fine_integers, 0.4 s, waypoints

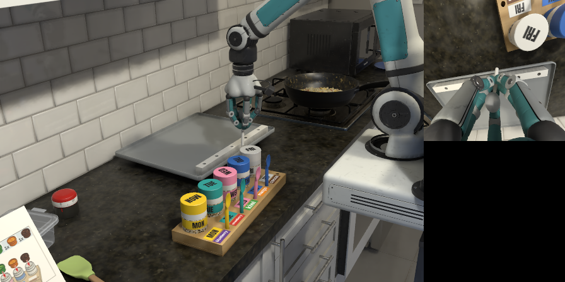R 491 -5 142, 1 0 -100, 91 40 0, 5, tips 0 -9 148, 10 -3 148, 8 10 147, -6 9 148, -8 -1 151. Base. Camera -152 1090 616, 53 -76 -38, -83 -56 -4
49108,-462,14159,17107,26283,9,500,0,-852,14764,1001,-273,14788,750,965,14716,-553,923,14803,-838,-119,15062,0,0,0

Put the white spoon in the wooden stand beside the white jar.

43570,1471,14543,25936,17791,-40,0,0,154,14160,-496,232,13906,-146,-137,13915,361,-482,13797,1162,281,13962,-1,4,0
